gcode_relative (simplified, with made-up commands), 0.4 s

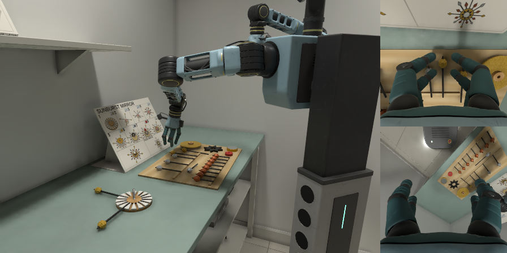R 322 40 443, 0 0 -100, 0 100 0, 112, tips 19 -66 131, 19 66 131, -19 66 131, -19 -66 131. L 524 365 73, 11 12 -99, 74 -67 0, 27, tips 19 21 131, 19 -22 131, -19 -22 131, -19 22 131. Base. Camera -693 732 464, 91 -35 -24, -36 -93 1

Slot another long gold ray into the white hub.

T2 G91 G1 X0.4 Y2.3 Z-9.1 A0.0 B0.0 C0.0 S27.0
